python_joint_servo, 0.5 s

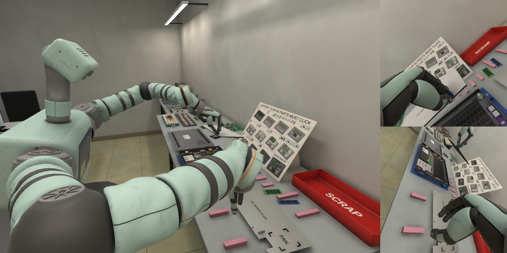R joints 94 91 -82 105 135 -57 -15, 523 -283 163, 0 0 -100, 57 82 0, 25, tips 13 20 104, 18 59 105, 3 58 105. L joints 107 55 -78 101 83 -83 104, 618 74 232, 19 -10 -98, -98 -2 -19, 0, tips 13 -35 103, 18 -42 105, 3 -44 104. Torso joints 181. Base. Camera 302 -684 534, 24 92 -32, 96 -27 -3
right.servo_j([1.637, 1.592, -1.427, 1.825, 2.353, -0.988, -0.256])
right.gripper.move(0.025)
right.move_thumb(0.013, 0.020, 0.104)
right.move_index(0.018, 0.059, 0.105)
right.move_middle(0.003, 0.058, 0.105)
left.servo_j([1.876, 0.953, -1.354, 1.758, 1.446, -1.450, 1.823])
left.gripper.move(0.000)
left.move_thumb(0.013, -0.035, 0.103)
left.move_index(0.018, -0.042, 0.105)
left.move_middle(0.003, -0.044, 0.104)
torso.move(0.181)
base.move(0.000, 0.000, 0.000)

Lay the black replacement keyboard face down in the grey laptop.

right.servo_j([1.641, 1.597, -1.425, 1.829, 2.354, -0.992, -0.252])
right.move_thumb(0.013, 0.021, 0.104)
right.move_index(0.018, 0.058, 0.105)
left.servo_j([1.681, 0.881, -1.479, 1.806, 1.074, -1.406, 1.947])
left.move_thumb(0.020, -0.076, 0.071)
left.move_index(0.014, -0.008, 0.079)
left.move_middle(0.005, -0.029, 0.095)
torso.move(0.179)
